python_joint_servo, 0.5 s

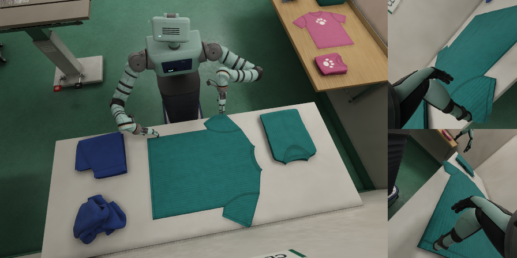R joints 43 46 -4 103 122 -118 3, 502 -235 92, 0 0 -100, 26 97 0, 77, tips 13 -6 104, 18 83 105, 3 85 105. L joints 51 67 -17 144 109 -131 115, 417 217 164, -1 0 -100, -100 3 1, 77, tips 13 6 104, 18 -84 105, 3 -85 105. Torso joints 177. Base. Camera 930 -35 1147, -37 6 -93, 18 98 0
right.servo_j([0.753, 0.804, -0.069, 1.805, 2.121, -2.067, 0.053])
right.gripper.move(0.077)
right.move_thumb(0.013, -0.006, 0.104)
right.move_index(0.018, 0.083, 0.105)
right.move_middle(0.003, 0.085, 0.105)
left.servo_j([0.898, 1.172, -0.297, 2.515, 1.904, -2.284, 2.005])
left.gripper.move(0.077)
left.move_thumb(0.013, 0.006, 0.104)
left.move_index(0.018, -0.084, 0.105)
left.move_middle(0.003, -0.085, 0.105)
torso.move(0.177)
base.move(0.000, 0.000, 0.000)

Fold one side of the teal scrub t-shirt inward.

right.servo_j([0.755, 0.792, -0.073, 1.777, 2.137, -2.084, -0.002])
right.gripper.move(0.038)
right.move_thumb(0.014, 0.023, 0.103)
right.move_index(0.018, 0.062, 0.105)
right.move_middle(0.004, 0.066, 0.104)
left.servo_j([0.675, 1.019, -0.048, 2.465, 1.852, -2.214, 1.517])
left.gripper.move(0.038)
left.move_thumb(0.014, -0.023, 0.103)
left.move_index(0.018, -0.061, 0.105)
left.move_middle(0.004, -0.066, 0.104)
